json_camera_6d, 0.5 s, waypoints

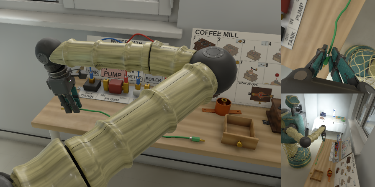R -247 47 908, 13 76 64, -8 65 -76, 15. Camera 619, 1 -83 -55
{"arm": {"position": [-0.247, 0.047, 0.908], "rotation": [0.988, -0.043, -0.148, -0.085, 0.648, -0.757], "gripper": 0.015}}

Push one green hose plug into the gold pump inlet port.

{"arm": {"position": [-0.237, -0.017, 0.886], "rotation": [0.873, -0.458, -0.170, 0.287, 0.763, -0.579], "gripper": 0.009}}
